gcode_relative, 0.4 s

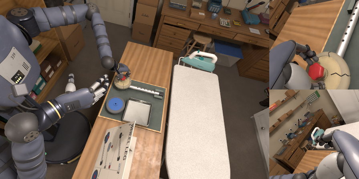R 439 -59 491, -2 96 -27, 100 4 7, 96, tips 15 -12 123, 21 106 124, 4 106 125, -13 107 122, -28 104 102. L 537 250 112, 0 0 -100, -73 -68 0, 45, tips 15 -17 124, 24 -77 126, 6 -77 126, -10 -40 62, -22 -40 56. Camera 576 -346 888, 5 55 -83, 99 8 11

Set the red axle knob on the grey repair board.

T2 G91 G1 X-0.9 Y-0.1 Z-0.5 A-0.2 B0.0 C-40.6 S44.9
T2 M100 (ring) 0.0 0.0 1.9
T2 M100 (little) -0.4 0.0 1.3
